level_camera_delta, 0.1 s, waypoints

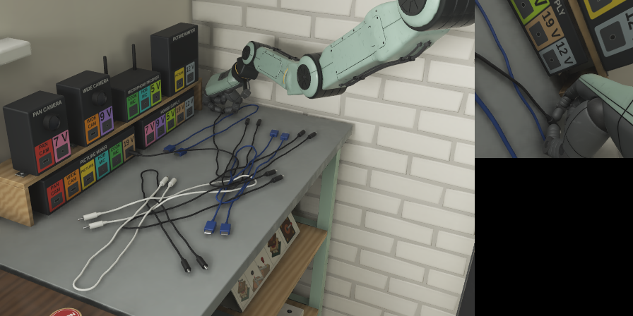R -26 706 1674, 13 91 39, -95 0 31, 0, tips 23 42 128, 25 68 129, 8 52 85, -14 49 76. Base. Camera 707, 1 46 89, 100 -2 0

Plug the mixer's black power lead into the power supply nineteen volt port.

R500502498500498500501t501503499i501498500m500500497r500500498 B500500500
